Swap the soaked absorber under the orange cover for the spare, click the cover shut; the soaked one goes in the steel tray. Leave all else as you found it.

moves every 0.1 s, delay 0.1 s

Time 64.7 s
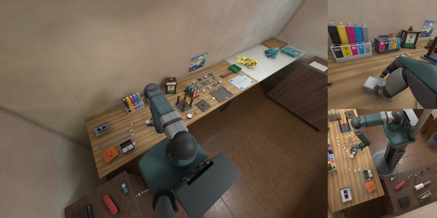C556 R466746374441579515525500597014t515526624i515567626m506544574e483622359

Rt500501499i500498499
Rt500502499i500498499m500500499
R500500500500500499500m500500498
R500499501499496495500t500503500m500500497
R499499501498492490500
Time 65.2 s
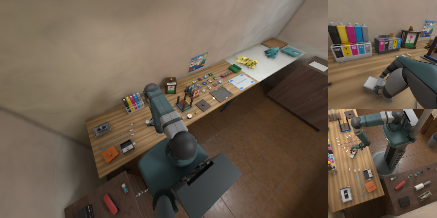C556 R466747374441579515525500597013t515527624i515565625m506544573e483622359

R499499501498490487500
R499498501498491488500
R499499501498494493500
hold
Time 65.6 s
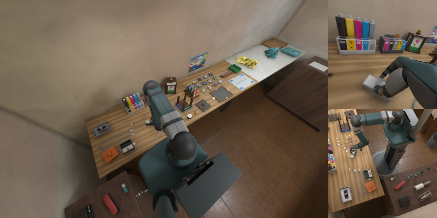C556 R467746375453588507513499599013t515527625i515565625m506544571e483616359

hold
hold
Rt500506498i501494498m500500499
Rt501511497i502490497m500500497
Rt501512497i502488497
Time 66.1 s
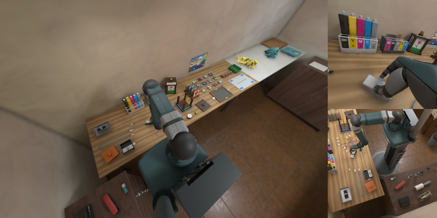C556 R466746375455589505511500599012t515527624i515565625m506544571e483614359

R500498500m500500497
R500486500m500500497
R500473499m500500497
R496460495500498500500m500500497
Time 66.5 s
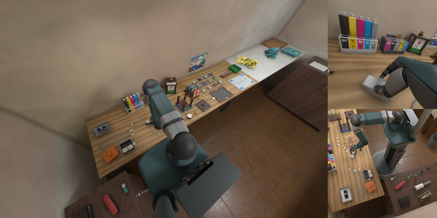C557 R466744375455589505511500599011t515528624i515564625m507544567e483612359

R490456489500496500500
R478467477500492500500m500501498
R468485466500488501500
R461496460500486501500
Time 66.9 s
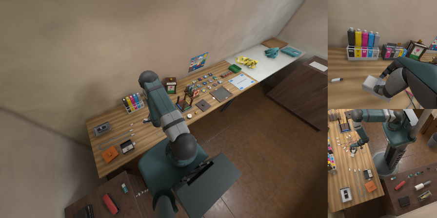C556 R462729370455589502505500600011t515528624i515564625m507544564e480597354

R460500458500485501500
R460500457500485501500
R460500457500485501500
R460500457499485501500
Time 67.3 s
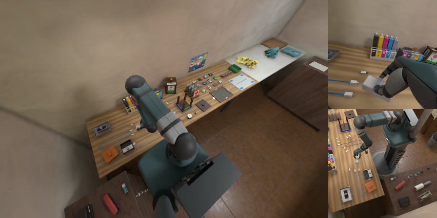C556 R447728353454589493484500599012t515528624i515564625m507545563e465597344

R460500457499485501500
R460500457500485501500
R460501458500485501500
R462504460499486501500
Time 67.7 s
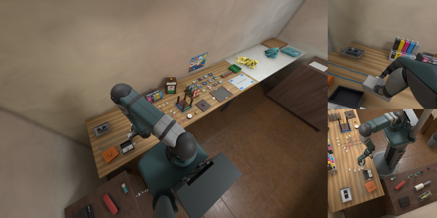C556 R430728336456588483463500593012t515528624i515564625m507545563e452597330

R466508463499488501500
R478514476500492501500
R490518489
R498514497
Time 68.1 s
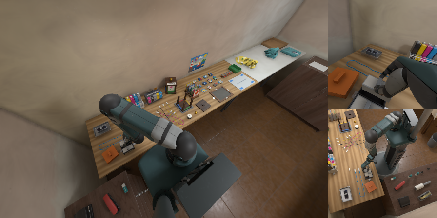C556 R417731322459588475448500585012t515528624i515564625m507545563e444600319

R500506499
hold
R500500500500500500500
hold
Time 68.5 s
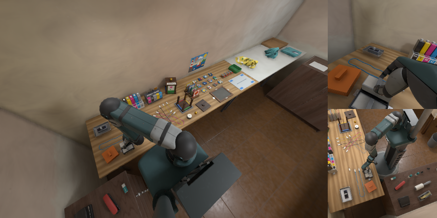C556 R417735321458587475447499585012t515528624i515564625m507545563e443604318

hold
R500504500499501500500
R499508500498502501500
R499510500
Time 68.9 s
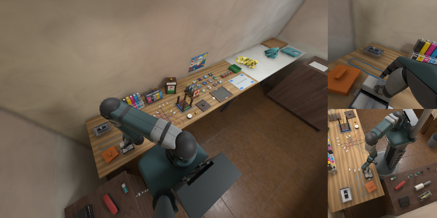C556 R417736321458587475448500585012t515528624i515564625m507545563e443604318

R500508500500500500500
R500504500
R501502500
hold
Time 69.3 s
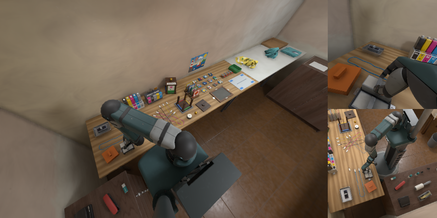C556 R416739321458587474449500586012t515528624i515564625m507545563e442608318

hold
R500507500
R500514500
R500515500
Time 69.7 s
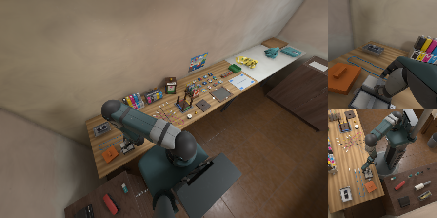C556 R416740321458587474449500586012t515528624i515564625m507545563e442609318

R501511500
R500506500
hold
hold
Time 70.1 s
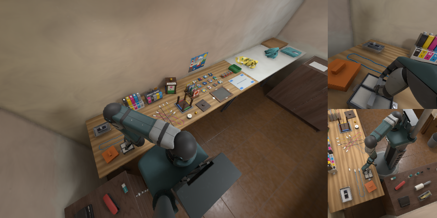C556 R416745321458587474449500586012t515528624i515564625m507545563e442614318

hold
Rt501506499i501495499
Rt500501500i500500501
R500500501t500498500i500502500
R500498501t500497500i500503500
R500490500i500502499
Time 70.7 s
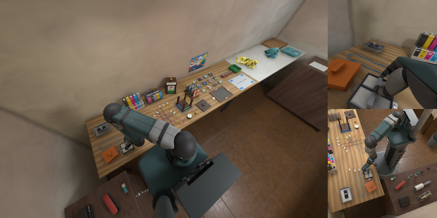C556 R416745321458587474449500586013t515527624i515566626m507545563e442614318

R498481498
R488476492500497500500i500501500m500499504
R475476484500494501500m500500506
R462484476499492501500m500500506
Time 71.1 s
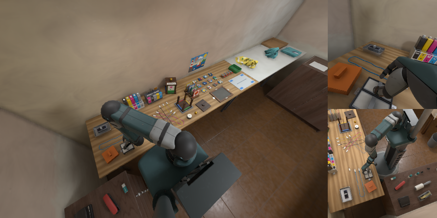C556 R414738320458587473447500585016t515525624i515568625m507545564e442607317

R455494470499491501500m500501504
R452499468499490501500m500500502
R454501469499491501500m500500502
R464503475499493501500m500500502
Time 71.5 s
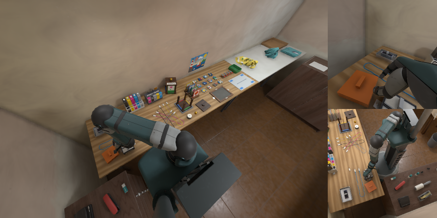C556 R397734309461586468437500578017t515525624i516568626m507545570e439603306

R476506483500495501500
R488505491m500500502
R495503496
hold
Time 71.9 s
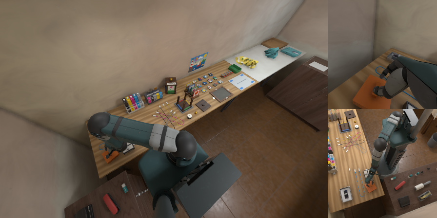C556 R386736302462586465431500573017t515525624i516568626m507545572e436605299

Rm499499501
hold
hold
R501502500t500490500i500510500m500500501
R501504500
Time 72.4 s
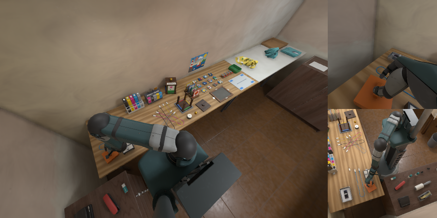C556 R385737301462585464431500573016t515525624i516568626m506544574e436606299

R500506500
R500506500
R500506500
R500505500
